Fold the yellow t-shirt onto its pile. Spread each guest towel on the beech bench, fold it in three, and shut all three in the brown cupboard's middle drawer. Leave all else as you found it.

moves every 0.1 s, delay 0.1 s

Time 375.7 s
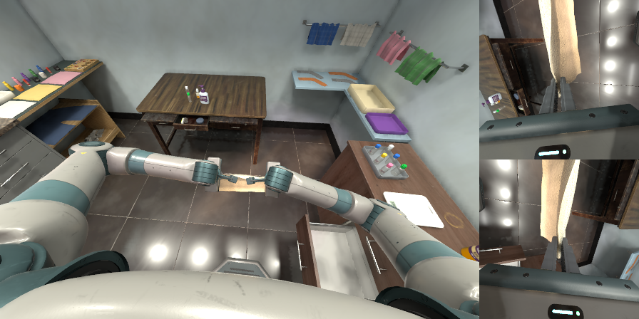C552 R531664346505586550508450586010e607626289 L475665351505587550493550414008e388597323 E506552

B525514423
B526514421
B526515418
B527515416
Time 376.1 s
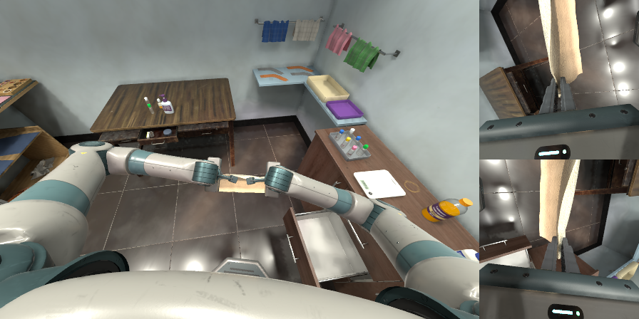C552 R531664346505586550508450586010e607626289 L475664351505587550493550414008e388597323 E506552

B528515415
B528515414
B528516413
B528516413
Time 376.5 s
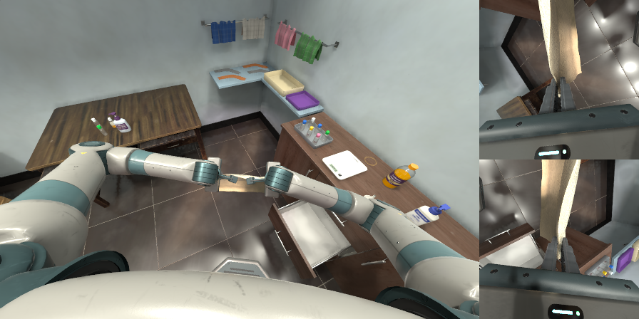C552 R531664346505586550508450586010e607626288 L475665351505587550493550414008e388597323 E506552

B528515414
B528515414
B528515415
B527515416
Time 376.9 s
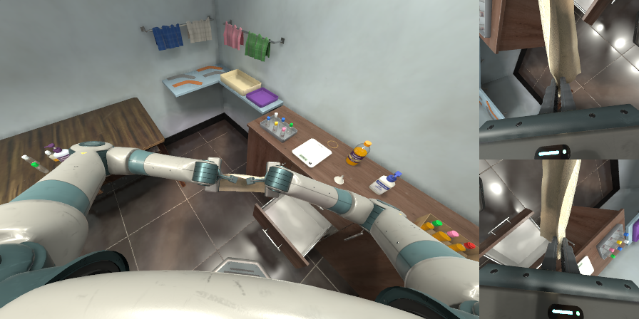C552 R531664346505586550508450586010e607626288 L475664351505587550493550414008e388597323 E506552

B526515418
B526515420
B525514423
B524513426
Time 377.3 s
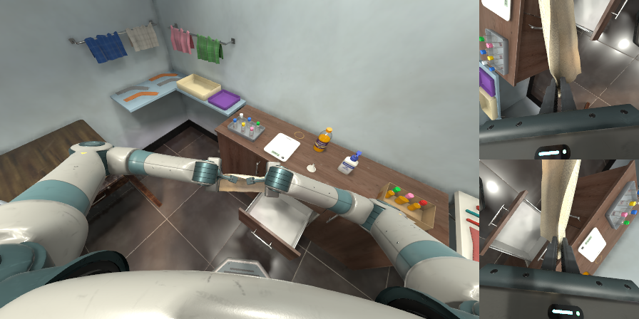C552 R531664346505586550508450586010e607626288 L475664351505587550493550414008e388597323 E506552

B523513429
B522513433
B520512437
B519511441
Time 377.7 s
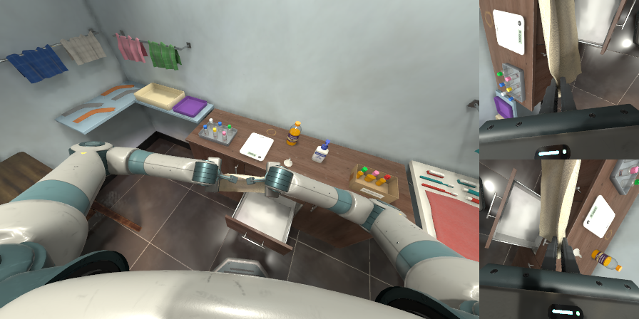C552 R531665346505586550508450586010e606626288 L475665351504587550493550414008e388597322 E506552

B517510446
B516509451
B514508456
B512508461
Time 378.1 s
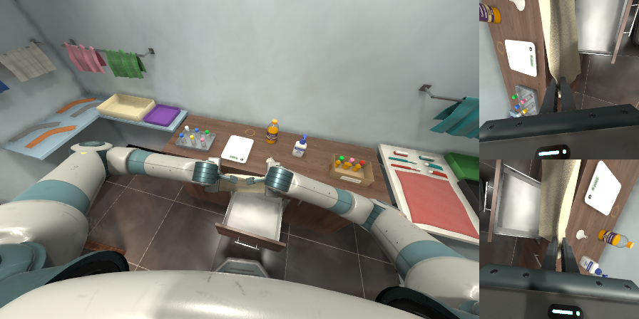C552 R531664346505586550508450586010e606626288 L475664351505587550493550414008e388597322 E506552

B510507466
B509505472
B507504478
B505503484
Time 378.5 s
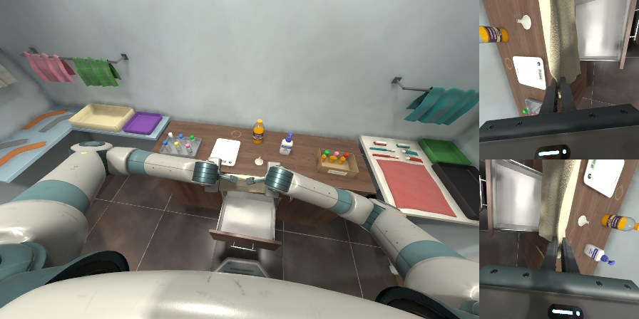C552 R531664346505586550508450586010e607626288 L475664351505587550493550414008e388597323 E506552

B503502489
hold
hold
hold
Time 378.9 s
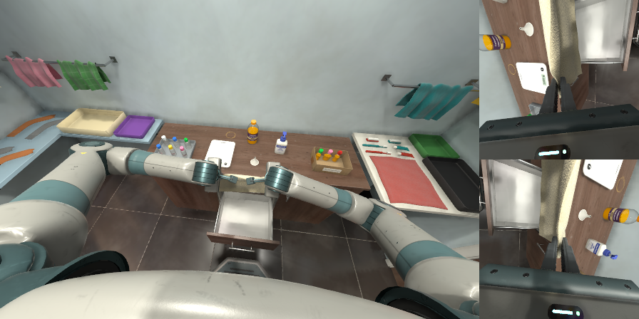C552 R531664346505586550508450586010e606626288 L475665351504587550493550414008e388597322 E506552

R500499499
L500499500500500500500
hold
L500499499
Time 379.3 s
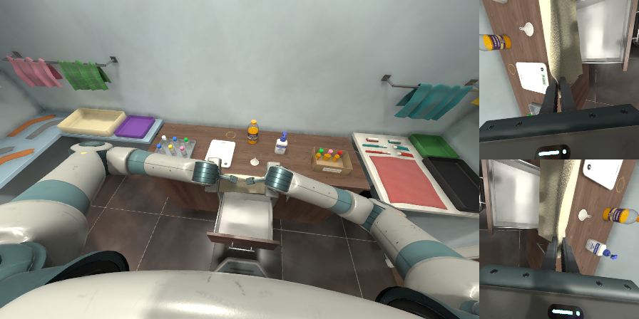C552 R531664346505586550508450586010e606626289 L475664351505587550493550414008e388597323 E506552

E498509
E494524
E492535
E493531
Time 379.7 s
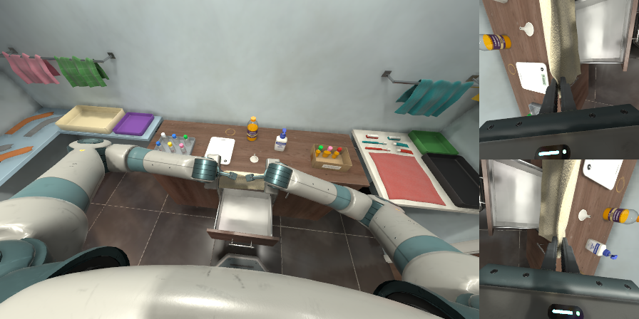C555 R529663347504586550507450586010e605625291 L473663352504587550494550414008e386596322 E505555

hold
hold
hold
hold
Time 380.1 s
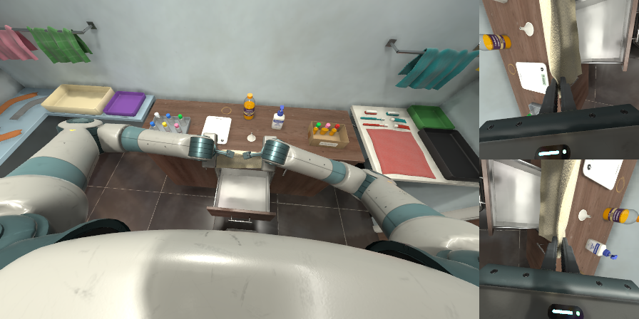C560 R527662349503586550505450586010e604624294 L471662352503587550496550413008e385594321 E504560

hold
hold
hold
hold
hold
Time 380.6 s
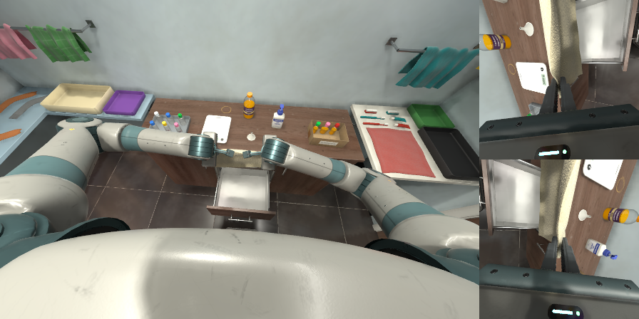C560 R527662349503586550505450586010e604624294 L471662352503587550496550413008e385594321 E504560

R501500499 L500500499
R501503499e500503500 L500503499e501503501
R501507499e500508500 L500507499e501508501
R500512499e500513501 L500512499e501512501
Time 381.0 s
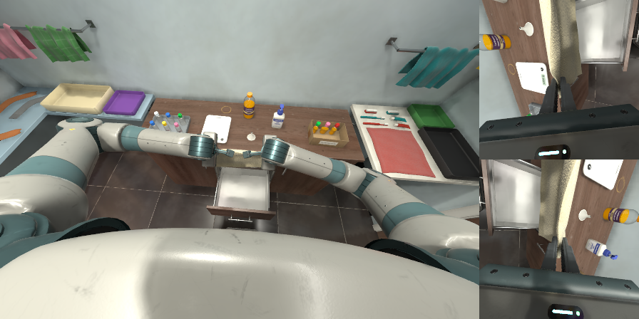C560 R527662349503586550505450586010e604624294 L471662352503587550496550413008e385594321 E504560

R500516499e500517501 L500516499e500517501
R500520499e500521501 L500520499e500521501
R500524499e500525500 L500524499e500525501
R501528499e500528499 L500527499e501528500
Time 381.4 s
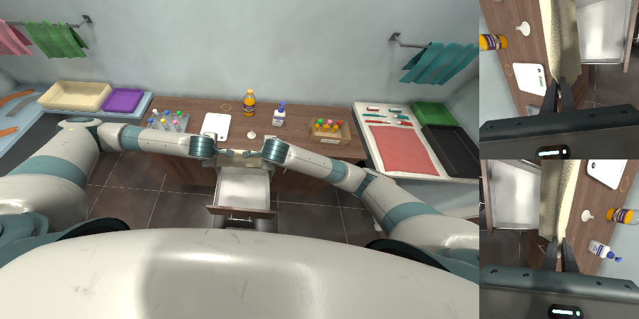C560 R527662349503586550505450586010e604623294 L471662352503587550496550413008e385593321 E504560

R501532499e501530498 L500531499e501530499
R501533499e501530498 L500532499e501531499
R500532499e500530499 L500532499e501531499
R500530499e500529499 L500531499e501530500
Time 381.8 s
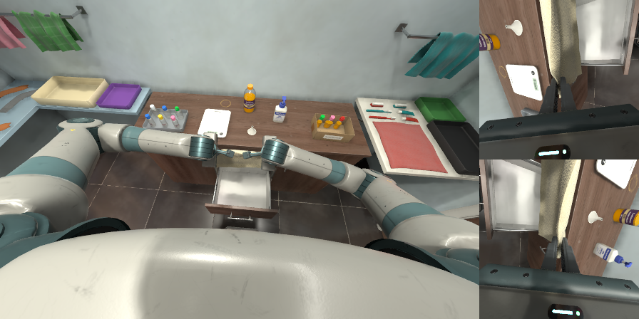C560 R527663349503586550505450586010e604623294 L471663353503587550496550413008e385594321 E504560

R500527499e500528500 L500528499e501528501
R500526499e500528500 L500527499e500527501
R501526499e500528500 L500526499e500527501
R501528499e500528500 L500528498e500528500
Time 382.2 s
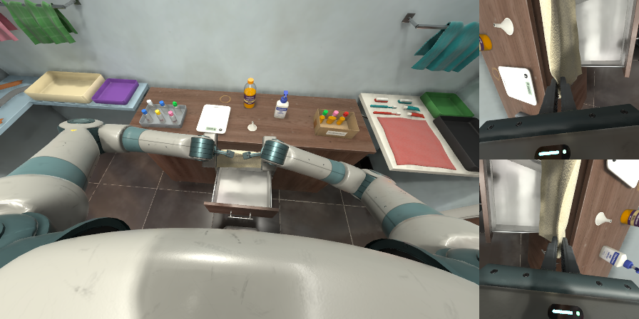C560 R527664349503586550505450586010e604623294 L471664353503587550496550413008e385594321 E504560

R501527499e500528500 L500527499e500528500
R500526499e500528500 L500526499e501528501
R500527499e500528500 L500527499e501528501
R500527499e500528500 L500527499e501528501
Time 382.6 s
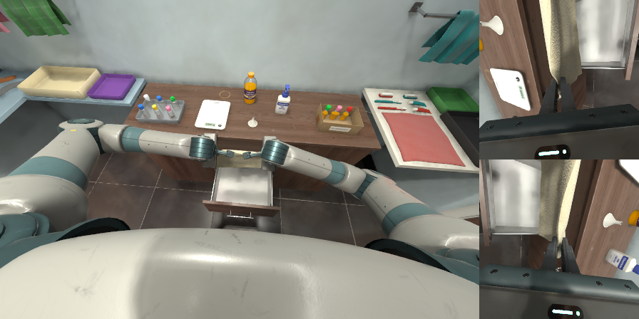C560 R527664349503586550505450586010e604624293 L471664353503587550496550413008e385595321 E504560

R500527499e500528500 L500527499e501528501
R500526499e500528501 L500526499e500527501
R501528499e500529500 L500528499e500528501
R501528499e500529500 L500528499e500529501
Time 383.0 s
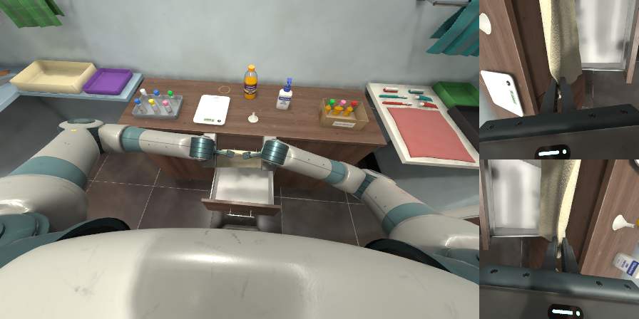C560 R527663349503586550505450586010e604624294 L471664353503587550496550413008e385595321 E504560

R501528499e500529500 L500528499e500529501
R500529499e500529500 L500528499e500529500
R500528499e500528500 L500528499e500529500
R500528499e500528500 L500527499e500528500
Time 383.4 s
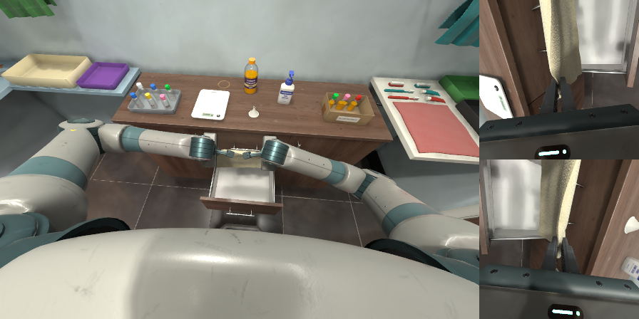C560 R527664349503586550505450586010e604624294 L471664353503587550496550413008e385595321 E504560

R500526499e500528500 L500527499e500527501
R501526499e500528500 L500526499e500527501
R501527499e500528500 L500527499e501528501
R501527500e500528500 L500527499e500528501
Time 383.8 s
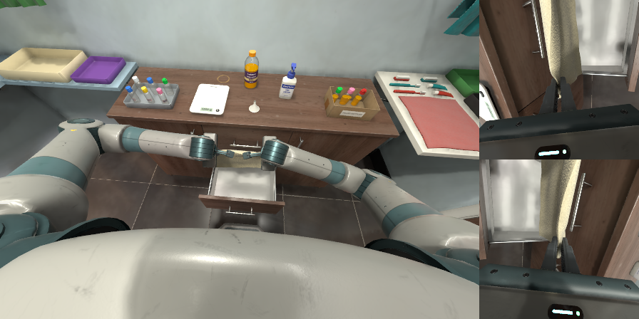C560 R527664349503586550505450586010e604623294 L471664353503587550496550413008e385594321 E504560

R500528500e500529500 L500528499e501528500
R500527500e500528500 L500527499e500528501
R500527499e500528500 L500527499e500528500
R500527499e500528500 L500527499e500528500
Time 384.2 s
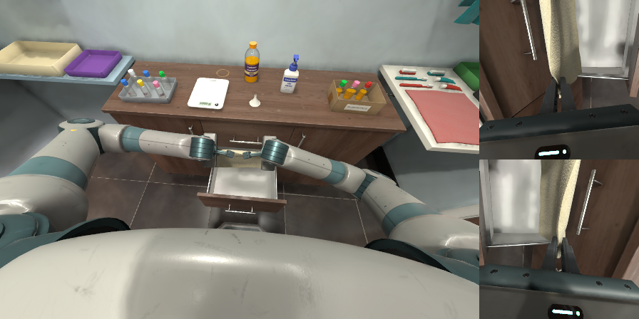C560 R527664349503586550505450586010e604624294 L471664353503587550496550413008e385595321 E504560

R500527499e500528500 L500527499e500528500
R500527499e500528500 L500527499e500527501
R501526499e500528500 L500526500e500527501
R501526499e500528500 L500526500e500527501
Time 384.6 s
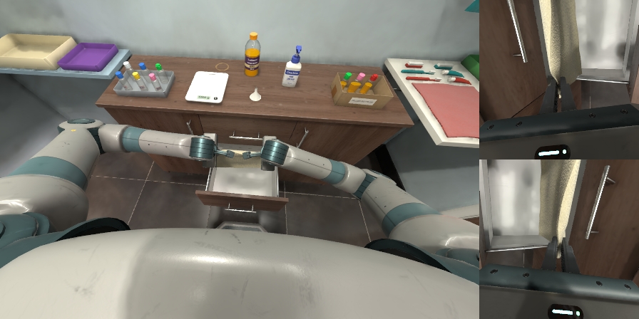C560 R527664349503586550505450586010e604624294 L471664353503587550496550413008e385595321 E504560

R501527499e500528500 L500527499e500528500
R500527499e500528500 L500526499e500528501
R500527499e500528500 L500527499e500528500
R500526500e500528500 L500526499e500527501
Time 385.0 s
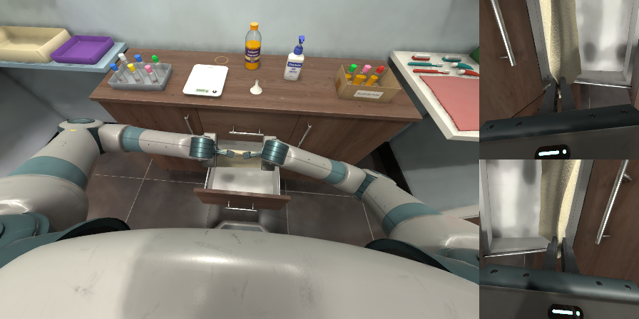C560 R527664349503586550505450586010e604623294 L471664353503587550496550413008e385594321 E504560

R500525500e500527501 L500526499e500527501
R500523500e500527502 L500524499e500526501
R500520499e500525502 L500520499e500524502
R500516499e500521502 L500516500e500519502
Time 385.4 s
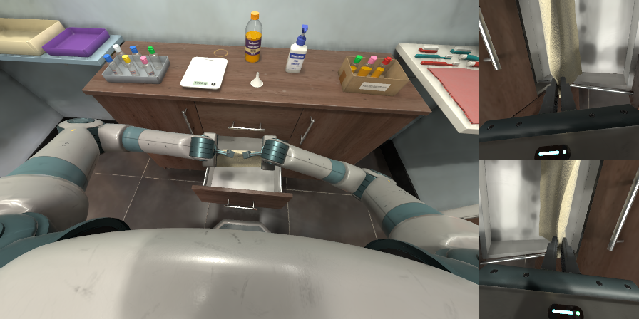C560 R527663350503586550505450586010e604624294 L471663353503587550496550413008e385595321 E504560

R501512499e500515501 L500511500e500514501
R501508499e500509500 L500507500e500508501
hold
hold
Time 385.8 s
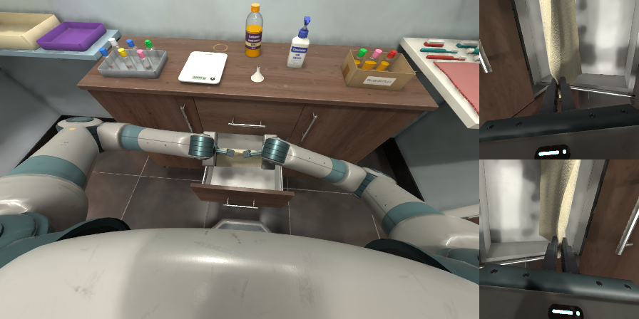C560 R527662350503586550505449586010e604623295 L471662353503587550496550413008e385594321 E504560

hold
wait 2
R502501502 L501501501
R503502504501501500500 L503502504501501500500
R506504508 L505504508502501500500
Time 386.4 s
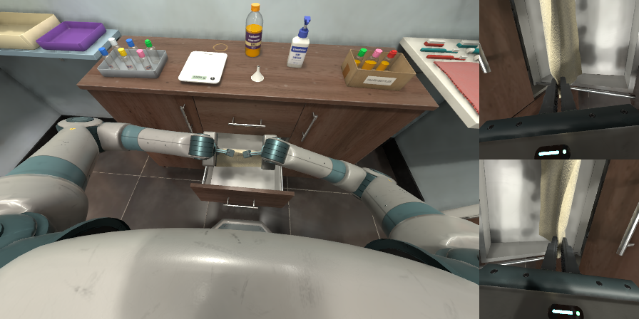C560 R527662350503586550505450586010e605623295 L471662353503587550496550413008e385594322 E504560

R507506510502501500500 L507506512
R509508513503501500500 L509508515503501500500
R510509514503501500500 L509510517503501501500
R510510516504501500500 L509511517504502501500
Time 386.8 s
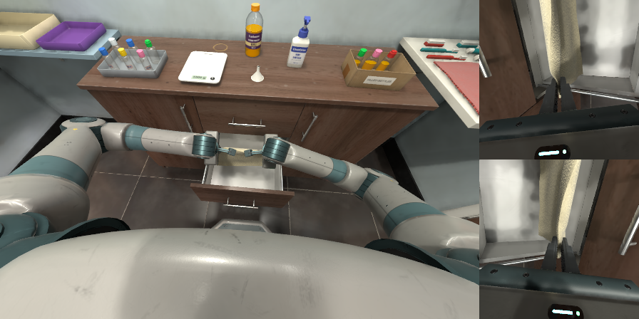C560 R529664353504586552505448585010e606623294 L473664356503586551496551414008e387595322 E504560

R510511516504501500500 L509511517504502500500
R509512516504501500500 L508511517504502500500
R507512515504501500500 L507512517504501500500
R506512515504501500500 L506512517504501500500
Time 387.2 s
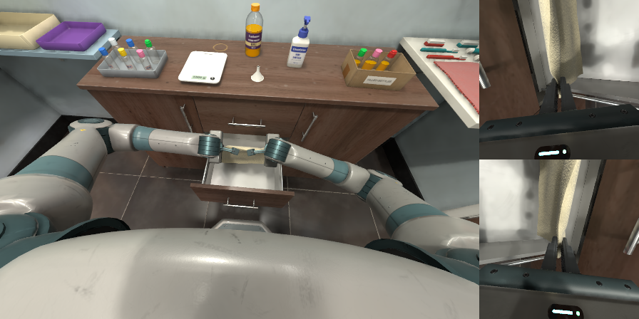C560 R532668358504583555506445583010e608623292 L476668363504584555494555417008e390598323 E504560

R505513515 L505513517504501500500
R505513516503501500500 L504513517504502500500
R504514516503501500500 L503514516
R503515516503501500500 L502515517503501500500
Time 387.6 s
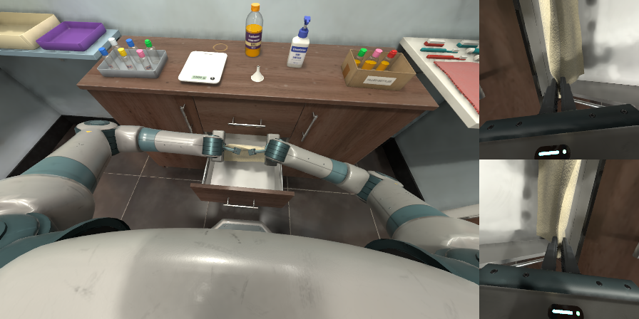C560 R533672363505582557506443582010e608623292 L478672367504582557493558418008e392599323 E504560

R502516517503501500500 L502516517
R502517516503501500500 L501517516503500500500e507505501
R502517515503500500500 L501517515
R502517511 L501517512
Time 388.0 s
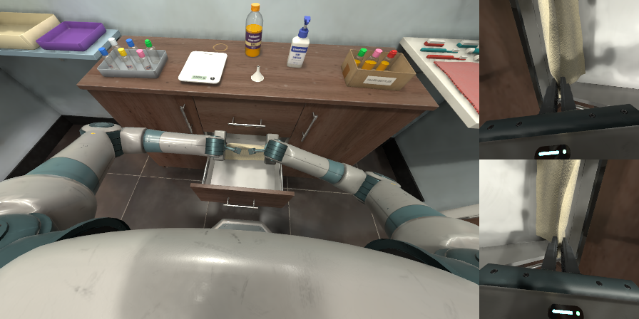C560 R534678369506580559507441580010e606625291 L478678373505580559493560420008e394601323 E504560

R501517507 L501517507
R500518500500500501500 L500518500500500500500
R499518494498501501500 L499518494498500500500
R499518488497501501500 L498518487497500500500
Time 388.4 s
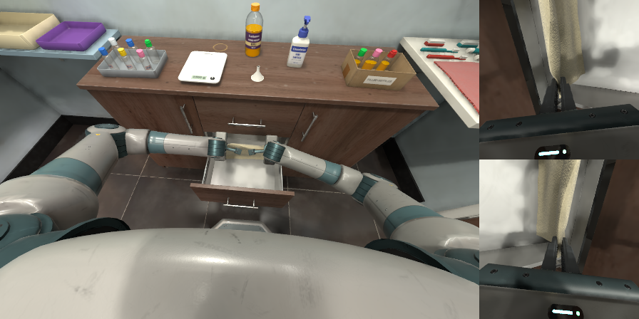C560 R534683371505580560507440580010e606626291 L479683376505580560493560420008e396603322 E504560

R499518483496500500500 L498517483496500500500
R499518481495500500500 L498517482496500501500
R499517481495500500500 L498517481495501501500
R499516481495500501500 L498517481494501501500
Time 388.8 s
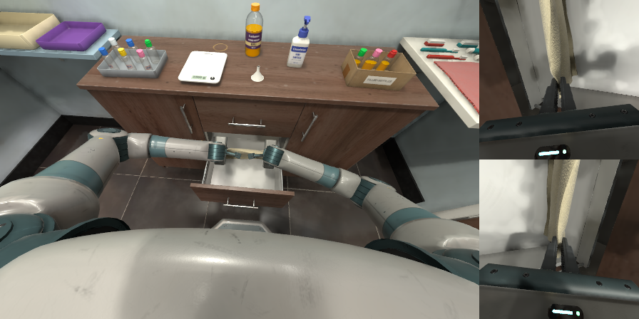C560 R534690366505583556507444582010e605628288 L478689371505583556493556418008e396606320 E504560

R498516481494500501500 L498516481494500501500
R498516481494501501500 L498516481494500500500
R498516481494501501500 L498515481494500501500
R498515481494501501500 L497516480494500501500
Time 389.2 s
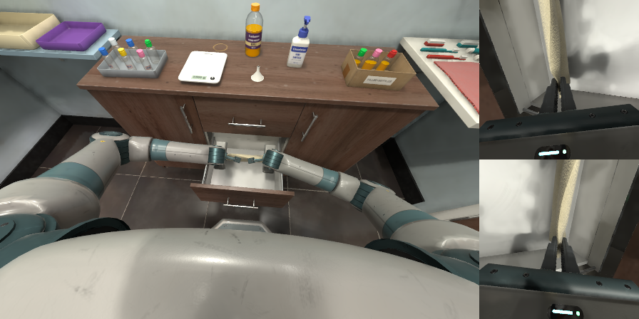C560 R533695360504586551507449586010e605630286 L478695365504586551492551414008e396608319 E504560

R499515480494500501500 L498515480494500501500
R499515480493500500500 L498516480493500501500e502503499
R499516480493500500500 L498515481493500501500e502502500
R498516480492500501500 L498516481492500501500e502501500
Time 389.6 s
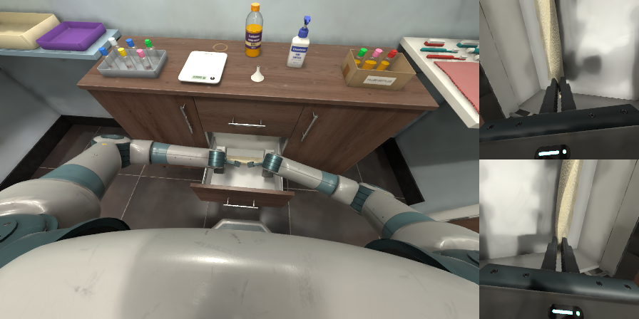C560 R533699355504589546508454588010e605631284 L477699360504589546492546412008e396610318 E504560

R498516480491500501500 L498516481492500501500
R498516481491500501500 L498516480491500501500
R498516481491500501500 L497516480491500501500
R498516480491500501500 L497516480491500501500
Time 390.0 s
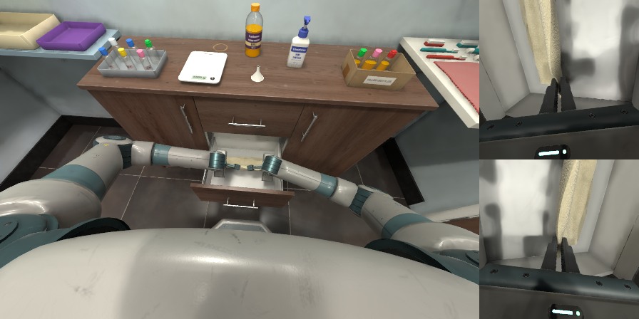C560 R532706349503593538508462592010e604632283 L476706353503593537492537408008e397611317 E504560

R499515480490500501500 L498515480491500500500
R499514481490500501500 L498514481491500501500
R499512483491500500500 L498512483491500501500
R499509486493500500500 L498509486493500501500
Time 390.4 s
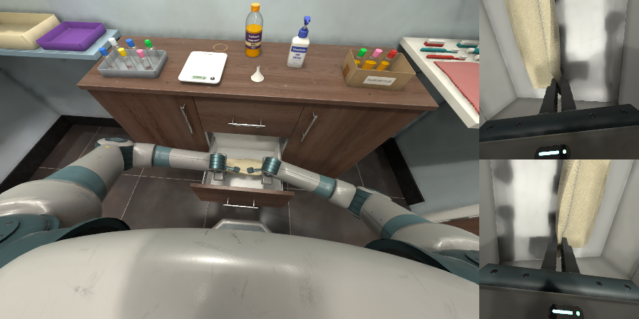C560 R532710343502596528508472596010e603633282 L476711347502596529491529405008e397612317 E504560

R499506489494500500500 L498506490494500500500
hold
L499502496
hold
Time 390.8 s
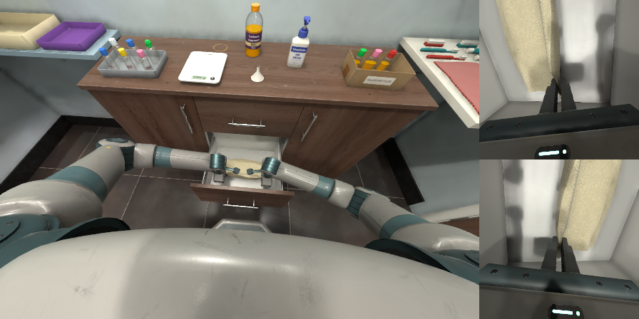C560 R531713340502597523508477597010e602633282 L476712345502597524491524403008e397612317 E504560

L499501498499500501500
hold
hold
R500499498498500500510 L499501498498500500510
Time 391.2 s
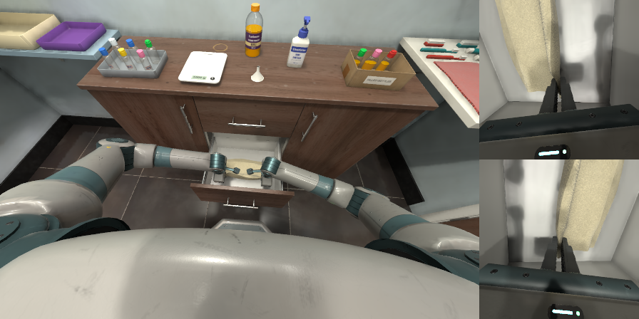C560 R531713340502597523508477597010e602633282 L476712344502597523491523403008e398612317 E504560

R500498496497500500525 L499500496496500500527
R500496493495500500500e501495507 L499499494494499501500
R499494491493500501509e501495508 L500496493492499501509
R499494489491500501500 L500495490491500501500
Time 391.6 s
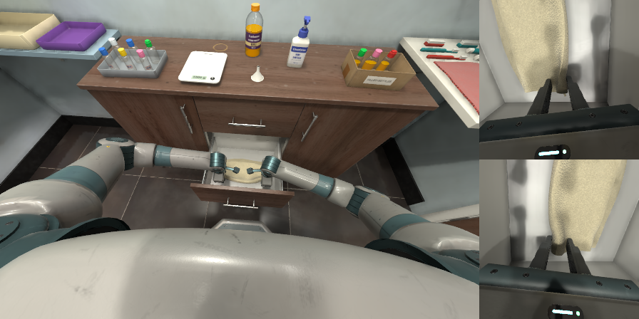C560 R531712338502598519508481598044e603633283 L475713343501598519492519402044e398612317 E504560

R499495487490500501508 L499495488490500501508
R499495487489500501500 L499495487489500501500
R498494488489499501500 L499493488489500501500
R499490491491499501500 L500489492491500501500
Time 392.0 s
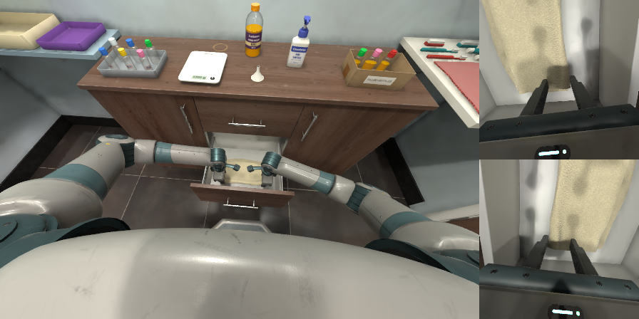C560 R531710334501600507508493599052e602631286 L475711339500600507492507401052e398610319 E504560

R499486495 L500485495
R500479498496500500500 L500479498496500500500e499487509
R500474500 L500474499497500500500
R500471501498500500500 L500471501
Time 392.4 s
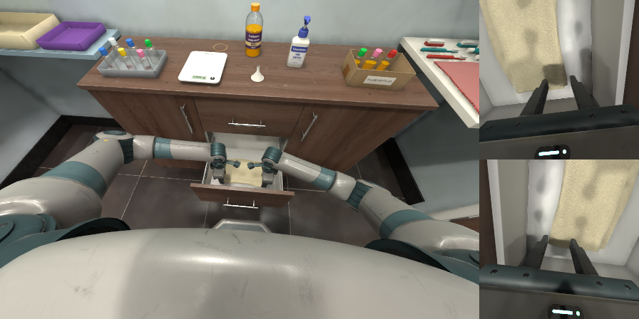C560 R531706333500600502508498600052e603630287 L475707338500600502491502400052e398608321 E504560

R500470500 L500471501
R501471501500500500500 L501471501
R500472502501500500500 L500472502501500500500
R500473503503500500500 L501473503503500500500
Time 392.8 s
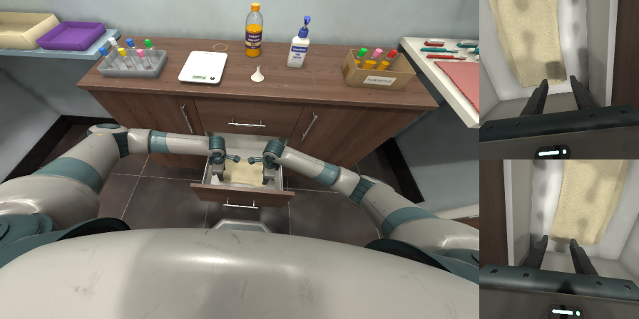C560 R531696333500600501508499600052e604627290 L475697339500600501492500400052e396602323 E504560

R500473503504500499503 L500473504504500500503
R501473504504500499500 L501473504504500500500
R501473504504500499500 L501473504504500500500
R501474505504500500500 L501473504504500500500
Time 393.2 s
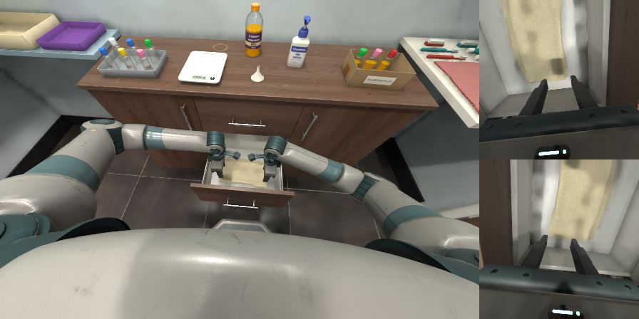C560 R531689335501600505508495600055e605625291 L475689340500600504491504400055e395599324 E504560

R500474504504500500500 L501474505504500500500
R501474505504500500500 L500474505504500500500
R500474505504500500500 L501474505504500499500
R501476505504500499500 L500475505504500500500
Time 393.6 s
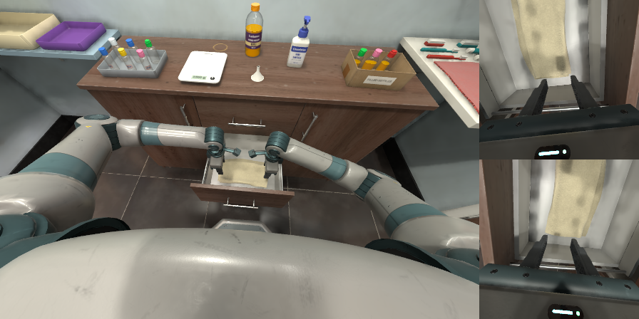C560 R531681336500600509508490599055e607623293 L475681341500600509491509401055e393596325 E504560

R500479504 L500478505503500500500
R500483503502500499500 L500483504503500500500
R500487502502500500500 L500488503
hold
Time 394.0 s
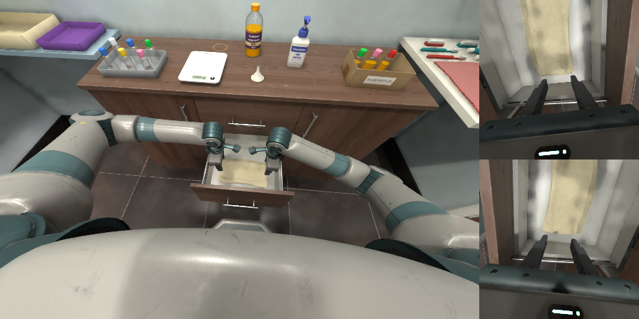C560 R531674338501599513508487599055e607621295 L475675343501599512492512401055e392593327 E504560

L500496500
R500498500
hold
hold
hold
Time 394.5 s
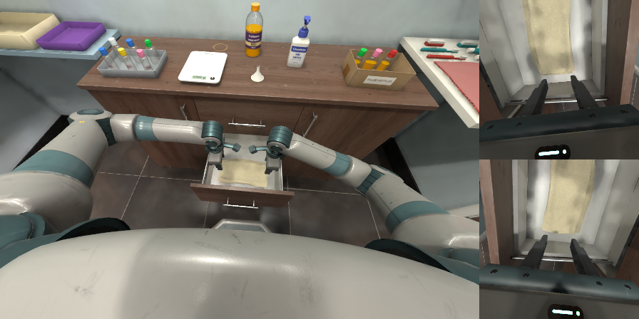C560 R531673338501599514508486599055e607621296 L475674343501599513492513401055e392592327 E504560

hold
R500498500 L501498500e501496502
R500496500 L501496500e501494502
R500492499e499492501 L500493500e501491502
R500488499e499489501 L500489499e500488501
R500484499e499484501 L500484499e500484500
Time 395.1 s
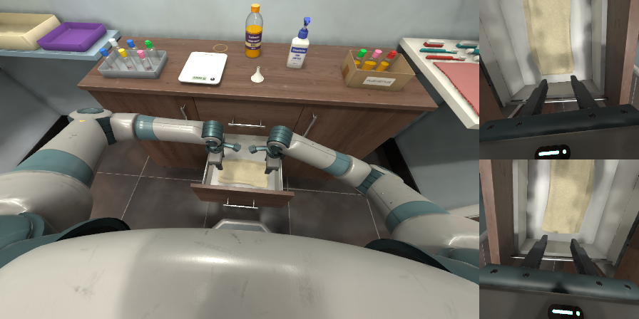C560 R531673338501599514508486599055e607621296 L476674343501599513492513401055e392592327 E504560

R500480499e499480501 L500479499e500480500
R500476499e499476501 L500475499e500477500
R500472499e499473501 L500471499e500474500
R500467500e499471502 L500467499e500471501
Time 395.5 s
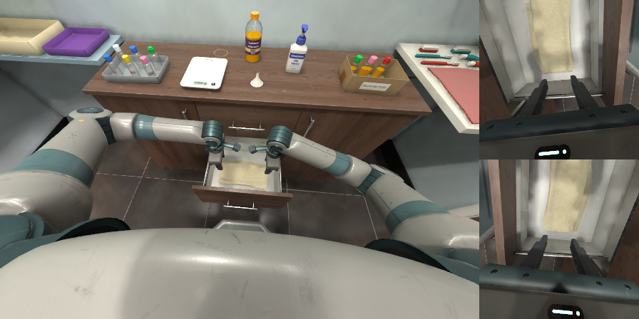C560 R531673338501599514508486599055e607620296 L476673343501599513492513401055e392591327 E504560

R500466500e499470502 L500466499e500470501
R500467500e499470502 L500467500e500470501
R500469499e499471501 L500469500e500470501
R500470499e499471501 L500470500e500471500
